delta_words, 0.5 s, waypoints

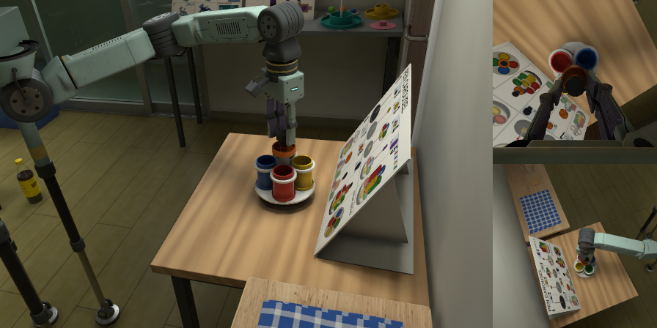R 50 484 840, 0 100 0, -52 0 86, 41. Camera 662, -4 56 83, 100 7 0

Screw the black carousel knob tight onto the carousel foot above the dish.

R away 1 ccw 61
